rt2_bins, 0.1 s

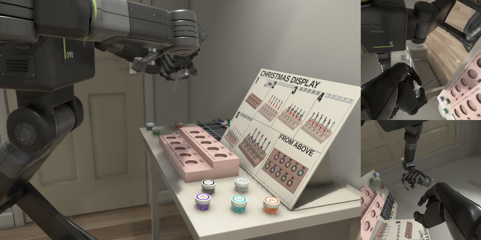R 411 -47 291, 32 67 -67, -45 73 52, 7, tips 15 30 123, 16 61 124, 6 44 73, -10 40 64, -22 39 58. L 353 106 236, 30 -67 -68, 91 41 0, 0, tips 18 -35 106, 18 -57 108, 7 -44 64, -10 -42 57, -22 -41 52. Base. Camera 488 -840 367, -13 96 -26, 99 13 0

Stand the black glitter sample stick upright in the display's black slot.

0 119 143 131 133 139 129 222 128 128 128 128 128 128 128 128 128 128 128 128 128 128 128 128 128 128 128 128 128 255 128 128 128 128 128 128 128 128 128 128 128 128 128 128 128 128 128 128
